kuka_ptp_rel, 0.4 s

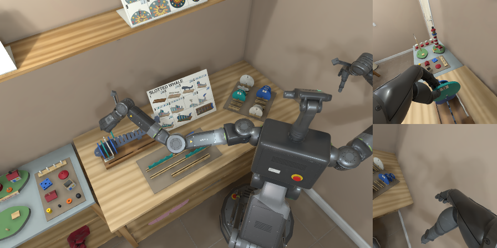R joints 116 39 -58 108 86 -115 65, 406 -156 457, 0 0 -100, 100 0 0, 96, tips 15 -12 123, 21 106 124, 4 106 125, -13 107 122, -28 104 102. L joints 107 122 -61 53 31 -81 68, -125 921 280, 20 31 -93, 80 -60 -2, 1, tips 15 -38 125, 24 -54 126, 7 -54 126, -10 -43 56, -22 -42 51. Torso joints 260. Base. Camera -738 172 1360, 56 26 -79, 37 -93 -4

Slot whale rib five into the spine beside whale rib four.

L: PTP_REL {A1 2.53, A2 0.98, A3 -3.51, A4 0.89, A5 -0.07, A6 1.32, A7 1.10}
L: GRIP(0.0)
